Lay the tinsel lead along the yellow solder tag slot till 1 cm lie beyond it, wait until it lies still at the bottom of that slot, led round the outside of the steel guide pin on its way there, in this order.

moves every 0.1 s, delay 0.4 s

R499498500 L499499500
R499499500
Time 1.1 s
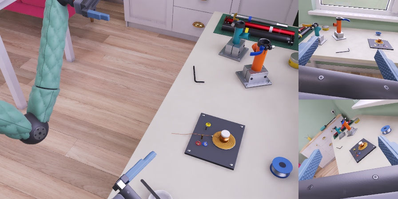C544 R511620322562507578570542442110e422702206 L470620487594507466466516407110e388713432

hold
R498499501e498498501 Le498498497
Re496496501 Le497496496
Re494495501 Le496495494
Re493495501 Le495495494
Re492493501 L499500501e494494494
Re490491500 Le494493493
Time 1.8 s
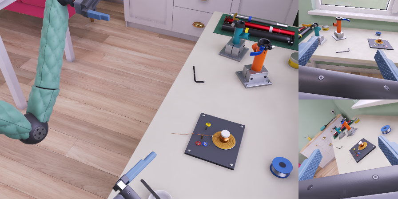C544 R511620322562507578569542442110e421702206 L470620487594507467466516407110e388712432

Re489490500 Le493491491
Re488489500 Le493490491
Re487488500 Le492489491
Re487486500 Le492488490
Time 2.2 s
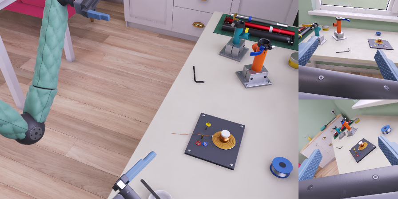C544 R511620322562507578570542442110e418700206 L470620487594507467466516407110e386710430

Re486485499 Le491488489
Re486484499 Le491486489
Re486483499 Le491486490
R499500501e486483499 Le491485490
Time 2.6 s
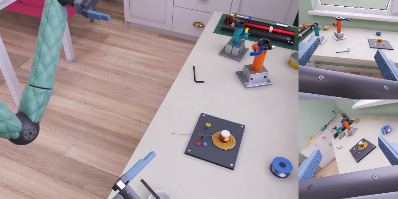C544 R511620322562507578570542442110e410693205 L470621487594507466466516407110e382705425

Re487482499 Le491485490
Re487481499 Le491484490
Re488480499 Le491484490
Re489480498 Le492483490
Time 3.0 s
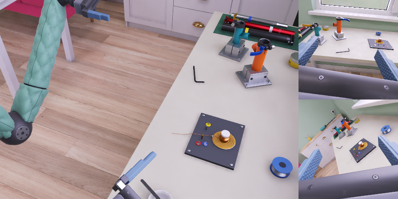C544 R511620322562507578570542442110e405688204 L470621487594507467466516407110e379701422

Re490480498 Le492483490
Re490480498 Le492483491
Re491480498 Le493483492
Re492479498 Le493483492
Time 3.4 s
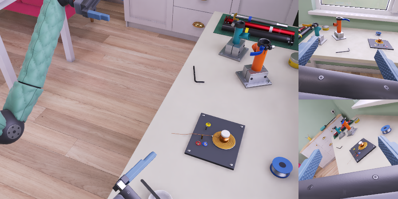C544 R511621322562507578570542442110e399680203 L470621487594507467466516407110e375694417

R498498500e493479498 Le493483492
Re494479498 Le494483492
Re495478497 Le494482493
Re495477497 Le494482493
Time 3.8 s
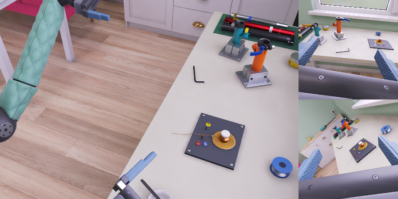C544 R511621322562507578570542442110e394672202 L470621487594507466466516407110e371687413

R499498501e496477497 Le494482493
Re497478497 Le495483494
Re499481497 L499498500e496485495
Re500485498 Le497488496
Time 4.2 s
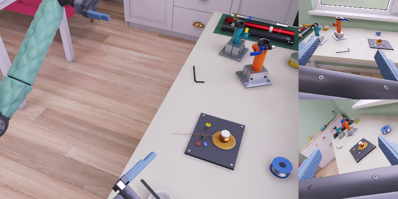C544 R511621322562507578569542442110e390662200 L470621487594507466466516407110e368680410

Re501489499 Le498490498
Re501491500 Le499492498
hold
Re502495500 L499498501e501495500
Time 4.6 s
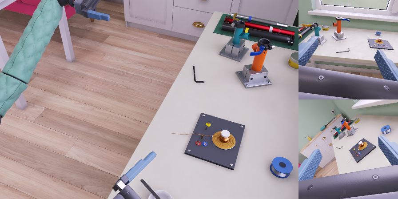C544 R511621322562507578570542442110e387652198 L470621487594507466466516407110e365672407

Le501496500
hold
hold
hold
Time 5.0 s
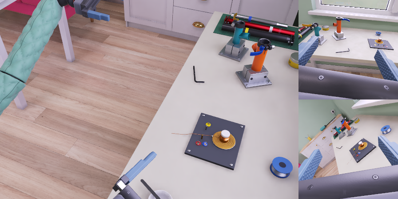C544 R511621322562507578570542442110e386649198 L470621487594507467466516407110e364670406

L504499491500500502460
L511500480500499504460
L520502467500498506460
L525505458501497508500
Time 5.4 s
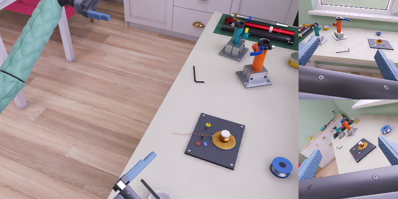C544 R511621322562507578569542442110e386648197 L470620487594507467466516407110e364670406

L527507454501497509460
L527509454500498509470e493503484
R498497501 L528511454500498508500e489503490
L526513456500497508500e485505498
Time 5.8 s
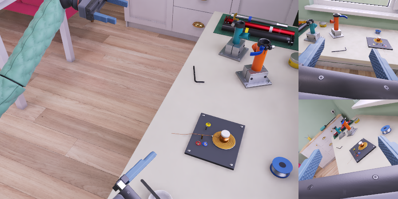C544 R511621322562507578569542442110e386648197 L476621477594514468467514407076e365670401

L526513455500497508500e493502492
L526515456501498508500e495502495
L527516453501498508500e498500496
L525518457500498508500e496501503
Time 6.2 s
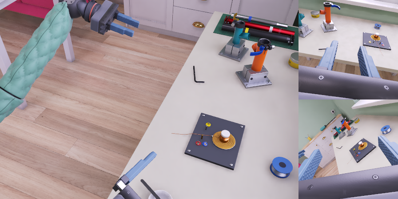C544 R511620322562507578570542442110e386648198 L489626458592526472469510406040e363671392

L525519457500498508500e500500502
L524521458500498509500e506498495
L524523457500497509500e509498495
L525523457501497509500e509497500
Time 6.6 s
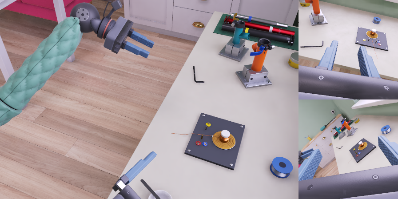C544 R511620322562507578569542442110e386648198 L500633438590537476471507405040e359672390

L524527459501497509500e509497505
L523528461500498509500e512496506
L521532461500497511500e514496506
L519533465501497511500e516495504
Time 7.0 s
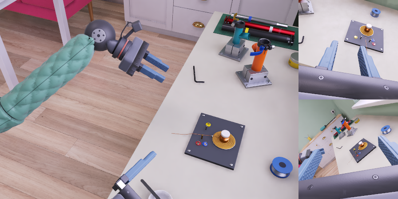C544 R511620322562507578569542442110e386649198 L512643420585548479474504404040e360672389

L515531471501498508500e513496504
L511527479500499505500e509497503
L506518488e505498501
L504512493e504498498
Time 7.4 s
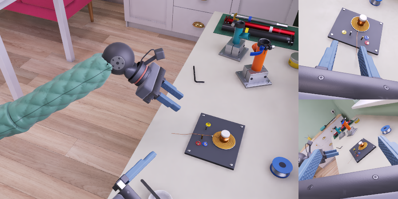C544 R511620322562507578569542442110e386649198 L521656404578560483478501403040e364671390

L501506497500500500500e503499498
hold
L499498500
hold
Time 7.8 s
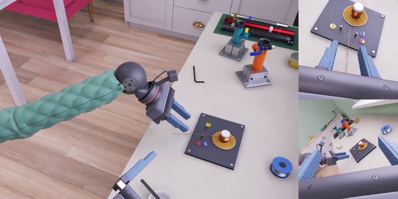C544 R511620322562507578569542442110e386649198 L526667395574565484479500402040e366670391

hold
hold
L498498501
L498497502
L498497501
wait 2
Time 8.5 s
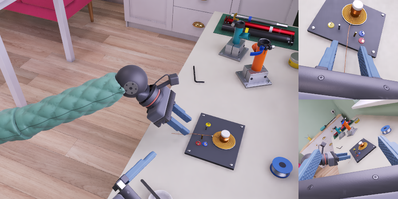C544 R511620322562507578569542442110e386649198 L527668395574565484479500402040e366670391

L499498501
L498499501501500504481
L497502501502500511500
L497503500503500516500
L496504500504500519500e529488506
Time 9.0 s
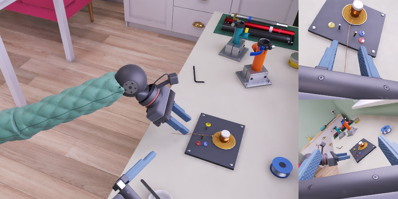C544 R511620322562507578569542442110e386649198 L526667395574565484479500402040e366670391

L495504501505500519500e530487508
L495504501504500519500e531486507
L494503501504500520500e531485505
L495502501504500520500e532484505
